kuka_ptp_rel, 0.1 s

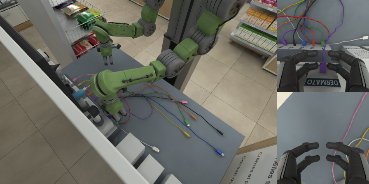R joints 9 -20 20 114 117 151 48, 350 -242 71, 0 0 -100, 50 86 0, 15, tips 19 -16 130, 18 16 130, -18 16 131, -18 -16 131. L joints -9 10 49 54 121 147 45, 563 122 167, 0 -1 -100, -9 100 -1, 22, tips 19 19 130, 18 -19 131, -18 -19 131, -18 18 131. Torso joints 831. Base. Camera 667 404 821, -35 -38 -85, -75 67 1

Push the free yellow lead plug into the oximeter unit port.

R: GRIP(15.3)
L: PTP_REL {A1 -0.06, A2 -0.81, A3 2.33, A4 -0.74, A5 -1.55, A6 1.87, A7 -1.48}
L: GRIP(21.2)
